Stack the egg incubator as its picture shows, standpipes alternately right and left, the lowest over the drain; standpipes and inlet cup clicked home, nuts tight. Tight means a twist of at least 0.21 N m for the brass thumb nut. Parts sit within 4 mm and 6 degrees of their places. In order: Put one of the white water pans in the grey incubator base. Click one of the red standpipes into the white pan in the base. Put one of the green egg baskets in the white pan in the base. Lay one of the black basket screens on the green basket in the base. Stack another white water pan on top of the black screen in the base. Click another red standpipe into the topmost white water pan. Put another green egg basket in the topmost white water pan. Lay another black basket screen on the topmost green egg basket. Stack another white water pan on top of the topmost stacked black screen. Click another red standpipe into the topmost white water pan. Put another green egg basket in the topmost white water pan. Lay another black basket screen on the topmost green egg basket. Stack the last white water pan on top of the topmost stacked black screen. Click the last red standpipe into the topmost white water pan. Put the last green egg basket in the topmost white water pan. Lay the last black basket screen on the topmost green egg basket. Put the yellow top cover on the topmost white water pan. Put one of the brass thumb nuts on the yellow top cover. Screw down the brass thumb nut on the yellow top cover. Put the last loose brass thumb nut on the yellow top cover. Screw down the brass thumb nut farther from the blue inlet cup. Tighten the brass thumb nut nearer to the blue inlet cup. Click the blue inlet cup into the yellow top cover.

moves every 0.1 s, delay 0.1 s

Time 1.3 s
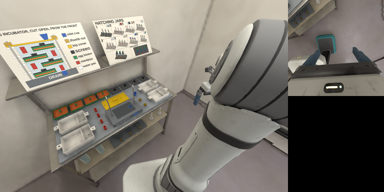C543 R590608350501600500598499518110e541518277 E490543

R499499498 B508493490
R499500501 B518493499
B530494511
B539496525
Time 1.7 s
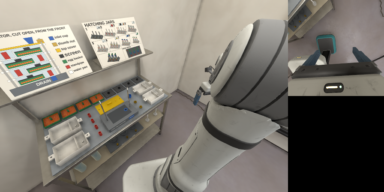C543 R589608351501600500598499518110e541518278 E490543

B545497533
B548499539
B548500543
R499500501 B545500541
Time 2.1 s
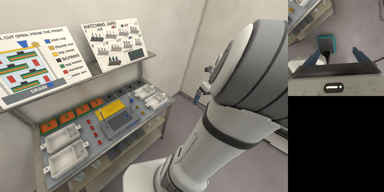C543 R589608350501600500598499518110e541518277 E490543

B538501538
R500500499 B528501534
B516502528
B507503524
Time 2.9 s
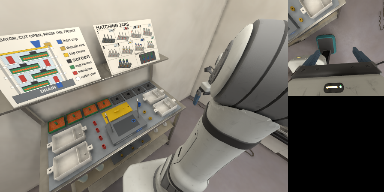C543 R589608351501600500598499518110e542518277 E490543

B509504589
B510505599
R498500501 B509504601
B509504600
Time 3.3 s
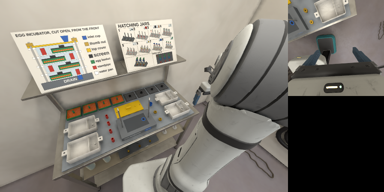C543 R589608350501600500598499518110e542517277 E490543

R501500499 B509507589
B508507573
B504504554
R505500497 B502506535
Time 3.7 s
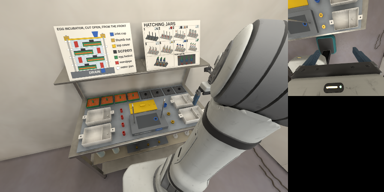C543 R589608351501600500598499518110e542517276 E490543

R501500499
hold
R503500498
hold
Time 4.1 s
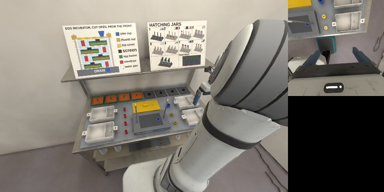C543 R589608351501600500598499518110e541518278 E490543

hold
hold
hold
hold
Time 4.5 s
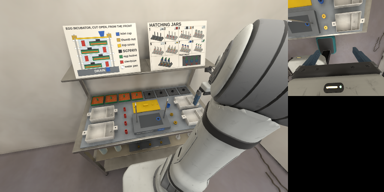C543 R589608350501600500598499518110e541518278 E490543

hold
hold
B500500500 E504500
E519499
E539499
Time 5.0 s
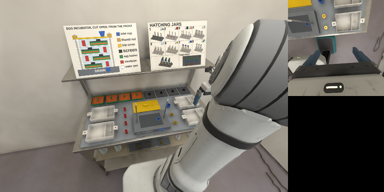C543 R590608350501600500598499517110e542518277 E490543

E550498
E541499
hold
hold
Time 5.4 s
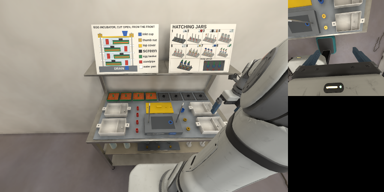C543 R610608333501600500600499499110e550518270 E501543

hold
hold
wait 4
R500499500e499503499
Re498506498
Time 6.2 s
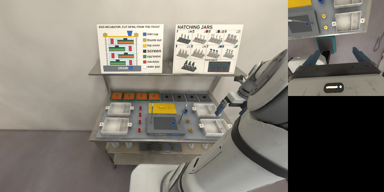C543 R611608331501600500600499498110e550518269 E501543

Re498509498
Re498511497
Re497513497
Re497515497
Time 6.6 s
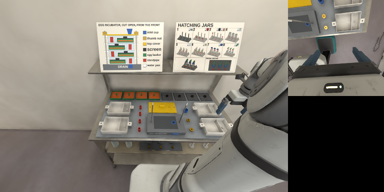C543 R611604331501600500600499498110e549518268 E501543

Re497517497
R500499500e497519497
Re497521497
Re497522497
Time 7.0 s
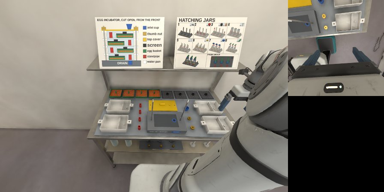C543 R611597331501600500600499498110e548519267 E501543

Re497522497
Re498522498
Re499522499
R501500501e499522499
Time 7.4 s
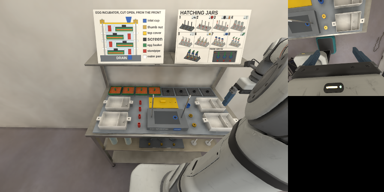C543 R611587331501600500600499498110e547518266 E501543

Re499522499
Re499522499
Re499522499
Re500522500
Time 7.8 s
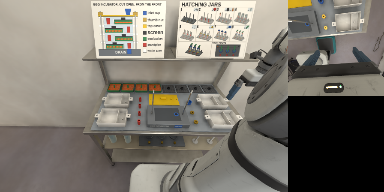C543 R611578332501600500600499498110e546518266 E501543

Re500522500
Re501522501
R500501500e501518501
Re501515501
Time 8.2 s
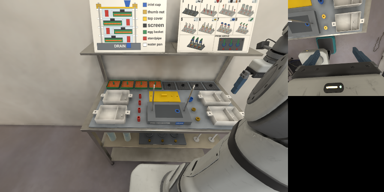C543 R611570331501600500600499498110e546518266 E501543

Re501511501
Re501509501
hold
hold
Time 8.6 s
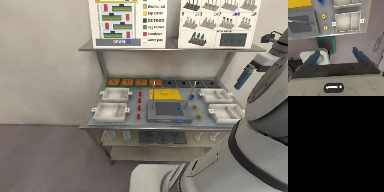C543 R611565331501600500600499498110e547517266 E501543

hold
hold
R484502507500499500484
R467504515500499500463
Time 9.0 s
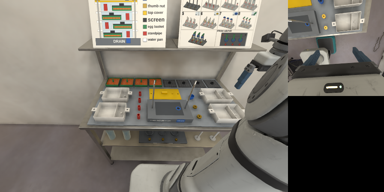C543 R609566332501600500600499498110e546517266 E501543

R454505520
R452506521500500501460
R451506521500500501460
R450506522500500501460
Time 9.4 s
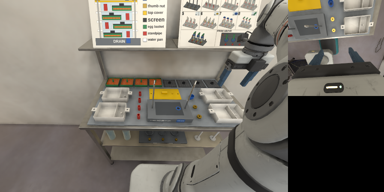C543 R591568341501600500600499499074e543517262 E501543

R449506522500500501460
R450506522500499501465
R450506522
R450506522
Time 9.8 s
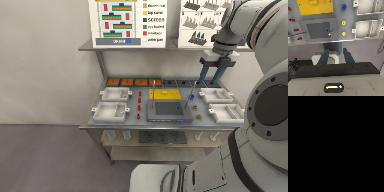C543 R573570348501600499600499500043e543517261 E501543

R450506522
R451505522
R457503519
R466502515
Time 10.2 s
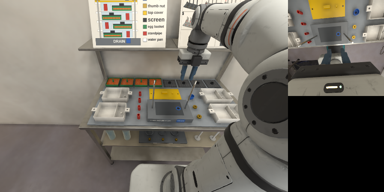C543 R552572358501600500600499500030e544517266 E501543

R479501510
R489501505
R495500502
R498500501
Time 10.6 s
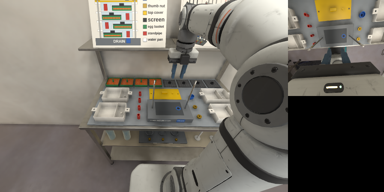C543 R545573361500600500600500500030e544517268 E501543

hold
hold
hold
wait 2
R482502505500500500503
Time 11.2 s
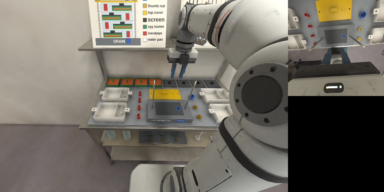C543 R545573361500600500600500500030e544517269 E501543

R464504510
R453509519
R454513524500500500494
R455517527
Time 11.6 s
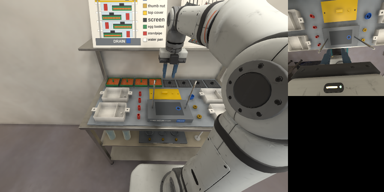C543 R532575366500600500600500500033e542518276 E501543

R454521526500500500493
R453524522
R453526520
R453526518
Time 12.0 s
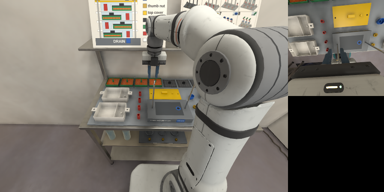C543 R515582375501600500600499500026e538520286 E501543

R454527518
R454527518
R454527518500500501503
R454527519
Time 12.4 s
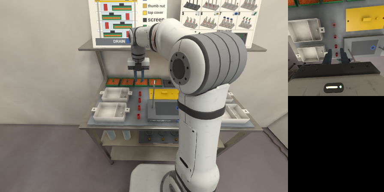C543 R494594383501600500600499500026e528526300 E501543

R454527519
R455528518501500500494
R456530518
R459534516
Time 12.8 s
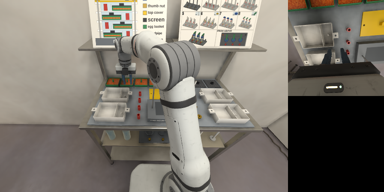C543 R476605391501600500600499500025e517534312 E501543

R464538515500501501500
R475538510
R486535506
R494522502
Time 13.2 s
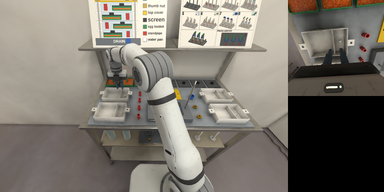C543 R463620396500600500600500499024e509542319 E501543

R498511501
hold
hold
hold
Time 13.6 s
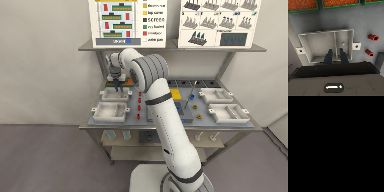C543 R462625397500600500600500499024e509543320 E501543

hold
hold
R500512502
R500524503500499500500
R500532503
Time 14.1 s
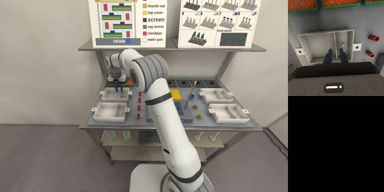C543 R462629397500600500600500499024e508544322 E501543

R500528501
R500519499
R500511500
hold
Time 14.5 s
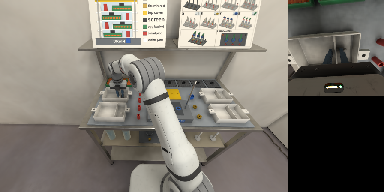C543 R462638398500600500600500500024e507547324 E501543

hold
hold
R500500500500500500476
hold
hold
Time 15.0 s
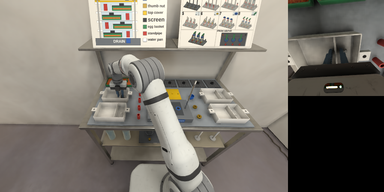C543 R462638398500600500600500500013e507547324 E501543

hold
hold
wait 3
R501486499
R502473499
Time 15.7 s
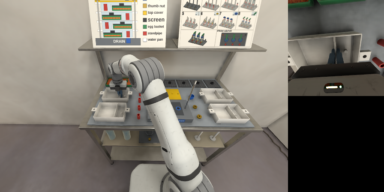C543 R462638398500600500600500500004e507547324 E501543

R507465498
R510469498
R508480498
R503491499
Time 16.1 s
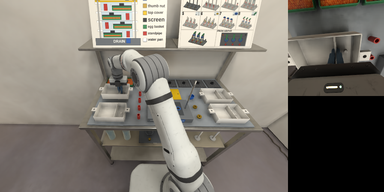C543 R465626397500600500600500500004e510542320 E501543

hold
hold
R511485497
R523471494
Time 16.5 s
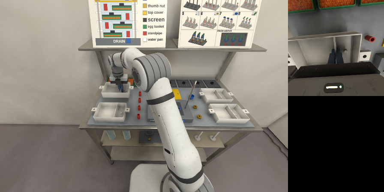C543 R465625397500600500600500500004e511541319 E501543

R534461492
R537462492
R538462493
R539461494
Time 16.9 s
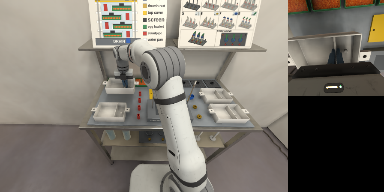C543 R479611394500600500600500500004e520533311 E501543

R540461495
R539462496500499500500
R539462496
R538462494
